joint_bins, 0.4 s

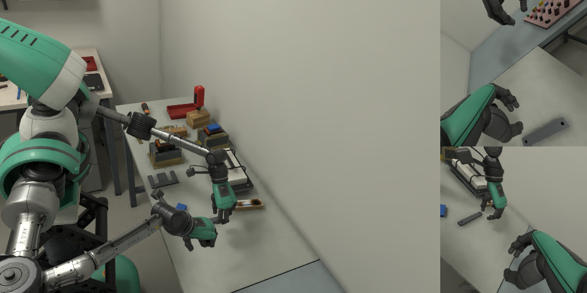R joints 83 98 -83 130 76 -50 20, 411 -318 191, 0 1 -100, 95 30 0, 30, tips 15 25 124, 24 69 126, 6 70 125, -10 40 66, -22 40 59. L joints 67 -3 -63 54 69 -68 -34, 527 -137 88, -2 11 -99, -16 98 11, 27, tips 15 -26 124, 24 -68 125, 6 -68 125, -10 -40 66, -21 -39 59. Torso joints 290. Base. Camera 244 -912 1005, 26 76 -59, 96 -26 8

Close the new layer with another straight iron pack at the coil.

128 128 128 128 128 128 128 79 128 128 128 128 128 128 128 128 128 128 128 128 128 128 128 123 134 127 136 126 129 130 72 128 128 128 128 128 128 128 128 128 128 128 128 128 128 128 128 128 128 128
